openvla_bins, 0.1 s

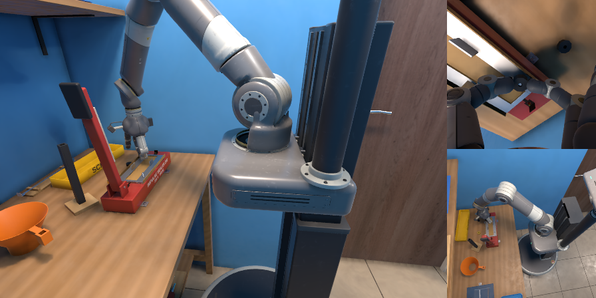R -341 27 965, 1 90 43, -52 -36 77, 18, tips 0 -23 157, 30 116 164, 0 18 158, -30 119 162. Base. Camera 511, -1 -90 -43

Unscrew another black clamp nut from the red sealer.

128 128 128 127 90 111 5 128 128 129 128 127 128 128 129 129 128 126 129 128 128 128
